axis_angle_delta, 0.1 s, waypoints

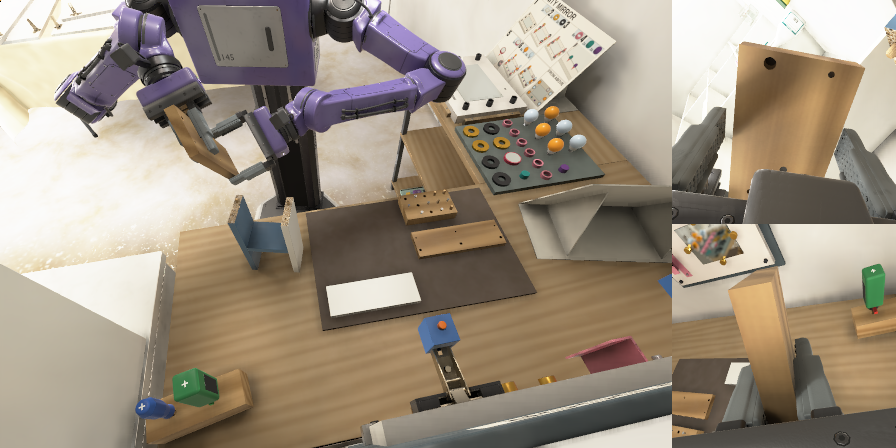R 570 36 432, 70 51 -50, 47 -86 -21, 20. L 494 25 342, 47 -85 -21, 70 51 -50, 94. Base. Camera 953 288 799, -56 -5 -83, -6 100 -2

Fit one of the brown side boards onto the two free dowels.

right position: -0.1 0.0 0.1; rotation: 0.84 -0.22 -0.49 0.6; gripper: 0.0
left position: 0.0 0.1 -0.1; rotation: -0.04 0.70 0.71 0.3
base: 0.0 0.0 0.0
